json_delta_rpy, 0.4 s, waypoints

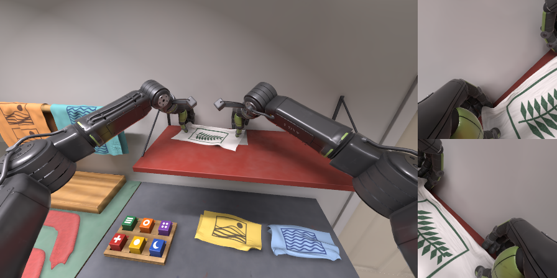R 696 -12 372, 26 6 -96, 94 20 27, 29, tips 15 26 125, 21 69 125, 4 69 125, -13 69 122, -27 71 109. L 709 180 372, 27 -7 -96, -94 21 -28, 31, tips 15 -24 124, 21 -70 125, 4 -69 125, -13 -69 121, -28 -72 109. Base. Head 8 28. Camera 115 14 641, 87 12 -47, 14 -99 0

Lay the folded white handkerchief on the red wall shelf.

{"right": {"position": {"x": 1.3, "y": 0.0, "z": 3.4}, "grip": 0.33, "thumb": {"thumb_x": 0.0, "thumb_y": -3.1, "thumb_z": 0.0}, "index": {"index_x": 0.0, "index_y": 0.1, "index_z": 0.1}, "middle": {"middle_x": 0.0, "middle_y": 0.6, "middle_z": 0.0}, "ring": {"ring_x": 0.0, "ring_y": 0.5, "ring_z": 0.0}, "little": {"little_x": -0.2, "little_y": 0.2, "little_z": 0.0}}, "left": {"position": {"x": 0.2, "y": -0.2, "z": 4.7}, "rotation": {"roll": 0.0, "pitch": 0.1, "yaw": 0.0}, "grip": 0.31, "thumb": {"thumb_x": -0.1, "thumb_y": -1.0, "thumb_z": 0.1}, "index": {"index_x": -0.3, "index_y": 0.9, "index_z": -0.1}, "middle": {"middle_x": -0.2, "middle_y": -1.0, "middle_z": 0.2}, "ring": {"ring_x": 0.0, "ring_y": -0.3, "ring_z": 0.0}, "little": {"little_x": -0.1, "little_y": -0.3, "little_z": 0.0}}, "base": {"forward": 0.1, "left": 0.1, "turn_left": 0.0}}
